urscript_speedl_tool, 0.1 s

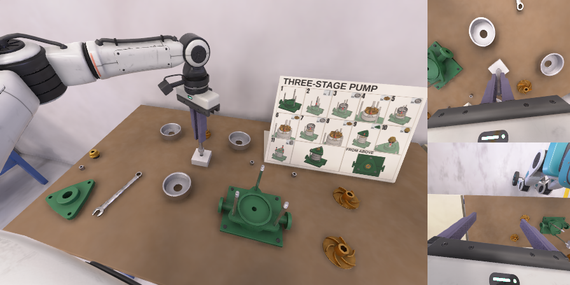R 470 164 -34, 0 100 0, -93 0 36, 128. L -46 364 425, 0 100 0, -72 0 69, 11. Base. Head 21 43. Camera 479, 0 68 74, 100 0 0

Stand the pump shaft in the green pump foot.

speedl(in_tool([0.000, 0.000, 0.000, 0.00, 0.00, 0.00]), a=5) # right
rq_move(0) # right
speedl(in_tool([0.001, 0.001, -0.047, 0.00, 0.00, 0.00]), a=5) # left
rq_move(255) # left
set_base([0.000, 0.000, 0.00])
set_head([0.00, 0.00])
